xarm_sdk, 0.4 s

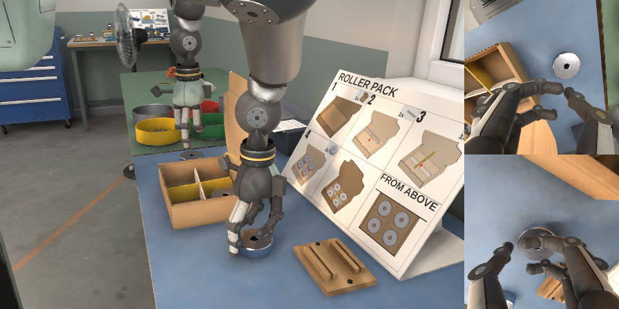R 438 -203 829, 0 -1 -100, 87 49 -1, 85, tips 0 -58 145, 23 -17 118, 0 45 147, -23 -17 118. L 399 152 904, 2 1 -100, 46 89 1, 82, tips 0 47 145, 23 18 117, 0 -52 147, -23 17 118. Base. Camera 224 -747 1234, 27 88 -39, 95 -30 -1
right.set_servo_cartesian([438.3, -202.8, 829.0, -179.6, 0.1, 119.6])
right.set_gripper_position(571)
right.move_thumb(0.0, -57.7, 145.3)
right.move_index(23.0, -17.3, 117.9)
right.move_middle(0.0, 44.7, 146.9)
right.move_ring(-23.0, -17.3, 117.9)
left.set_servo_cartesian([398.8, 151.9, 904.1, 179.2, 0.8, 152.5])
left.set_gripper_position(550)
left.move_thumb(0.0, 47.0, 144.9)
left.move_index(23.0, 17.7, 117.2)
left.move_middle(0.0, -52.3, 146.6)
left.move_ring(-23.0, 17.4, 117.5)
base.move(0.0, 0.0, 0.0)

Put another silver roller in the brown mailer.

right.set_servo_cartesian([438.3, -202.5, 829.1, -179.6, 0.1, 119.6])
right.set_gripper_position(569)
right.move_thumb(0.0, -57.8, 145.2)
right.move_index(23.0, -17.4, 118.1)
right.move_middle(0.0, 44.3, 146.9)
right.move_ring(-23.0, -17.4, 118.0)
left.set_servo_cartesian([408.8, 201.1, 893.7, 179.9, 0.4, 135.8])
left.set_gripper_position(551)
left.move_thumb(0.0, 47.0, 144.7)
left.move_index(23.0, 17.6, 117.8)
left.move_middle(0.0, -52.3, 146.5)
left.move_ring(-23.0, 17.5, 117.9)
